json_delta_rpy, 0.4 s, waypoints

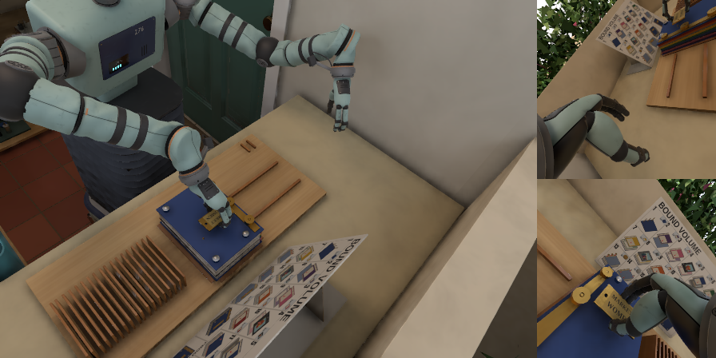R 603 -196 117, 1 1 -100, 99 -14 1, 35, tips 13 15 105, 20 62 105, 6 63 105. L 667 228 168, 0 0 -100, -73 68 0, 60, tips 13 -3 104, 18 -76 105, 4 -76 105. Base. Camera 913 -549 858, -30 55 -78, 81 58 10

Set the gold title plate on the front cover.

{"right": {"position": {"x": 8.9, "y": -21.1, "z": -15.2}, "rotation": {"roll": -0.2, "pitch": -0.2, "yaw": -0.1}, "grip": 0.25, "thumb": {"thumb_x": 1.1, "thumb_y": 16.1, "thumb_z": -3.1}, "index": {"index_x": -0.6, "index_y": -8.7, "index_z": -1.1}, "middle": {"middle_x": -0.3, "middle_y": -7.8, "middle_z": -2.0}}, "left": {"position": {"x": 0.1, "y": -0.2, "z": -0.1}, "thumb": {"thumb_x": 0.2, "thumb_y": -0.7, "thumb_z": 0.1}, "index": {"index_x": -0.1, "index_y": -0.3, "index_z": -0.1}, "middle": {"middle_x": 0.0, "middle_y": -0.1, "middle_z": 0.0}}, "base": {"forward": 0.0, "left": -0.1, "turn_left": 0.0}}
